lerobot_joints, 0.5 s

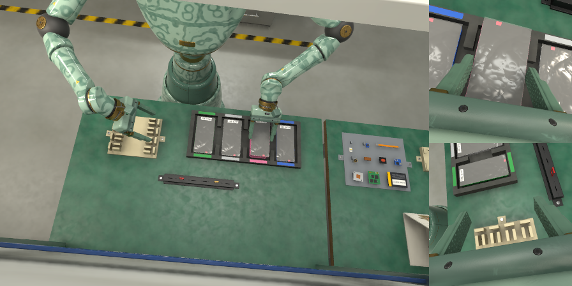R joints 53 37 -61 89 -106 74 -78, 472 -83 175, -3 70 -71, 100 4 0, 90. L joints 18 65 -63 115 11 -56 -82, 404 331 57, 68 3 -73, 4 -100 0, 74. Torso joints 419. Base. Camera 862 115 1131, -35 3 -94, -12 99 8
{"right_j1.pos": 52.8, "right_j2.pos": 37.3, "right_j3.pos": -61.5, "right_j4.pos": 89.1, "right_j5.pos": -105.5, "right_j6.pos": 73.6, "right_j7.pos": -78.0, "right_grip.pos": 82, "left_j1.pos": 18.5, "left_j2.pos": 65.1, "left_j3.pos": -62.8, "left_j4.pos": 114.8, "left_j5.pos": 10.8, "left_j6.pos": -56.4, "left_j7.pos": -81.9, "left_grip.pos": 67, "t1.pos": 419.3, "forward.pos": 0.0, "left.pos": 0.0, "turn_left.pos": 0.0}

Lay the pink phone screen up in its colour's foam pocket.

{"right_j1.pos": 52.8, "right_j2.pos": 37.3, "right_j3.pos": -61.5, "right_j4.pos": 89.2, "right_j5.pos": -105.5, "right_j6.pos": 73.6, "right_j7.pos": -78.0, "right_grip.pos": 82, "left_j1.pos": 17.3, "left_j2.pos": 61.3, "left_j3.pos": -63.5, "left_j4.pos": 108.8, "left_j5.pos": 6.8, "left_j6.pos": -53.6, "left_j7.pos": -81.3, "left_grip.pos": 58, "t1.pos": 419.3, "forward.pos": 0.0, "left.pos": 0.1, "turn_left.pos": 0.0}
